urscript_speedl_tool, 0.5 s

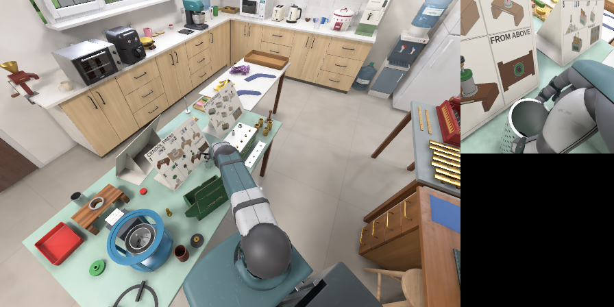R -149 971 810, -37 93 7, 18 0 98, 32, tips 15 13 124, 16 78 125, 6 44 70. Base. Camera 1063, 0 76 66, 100 0 0

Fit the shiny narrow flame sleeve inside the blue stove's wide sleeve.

speedl(in_tool([0.010, 0.000, -0.022, 0.00, 0.00, 0.00]), a=5)
rq_move(208)
set_thumb([0.000, 0.000, 0.000])
set_index([-0.002, 0.000, -0.002])
set_middle([0.000, 0.000, -0.008])
set_base([0.000, 0.000, 0.000])
